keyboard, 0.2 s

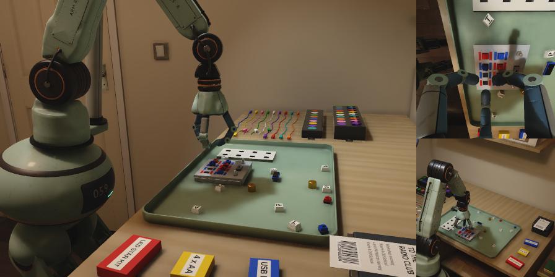R -1 272 891, 0 100 0, 67 0 -75, 26, tips 0 -22 133, 18 10 132, -18 11 132. Base. Camera 352, -1 27 96, 100 4 0

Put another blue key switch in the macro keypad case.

> f2 w1
